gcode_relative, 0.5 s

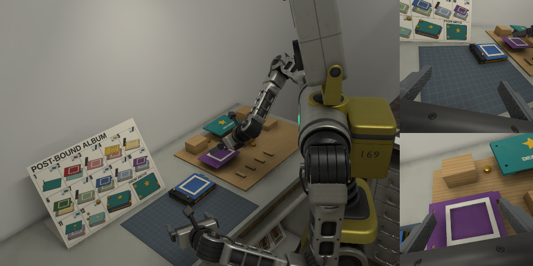R 409 -355 80, 65 -40 -64, -52 -85 0, 105. L 425 147 126, 50 -78 -37, -84 -54 0, 110. Base. Camera 134 1005 973, 22 -83 -51, -97 -21 -8

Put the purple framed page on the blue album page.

T1 G91 G1 X0.6 Y0.0 Z-17.9
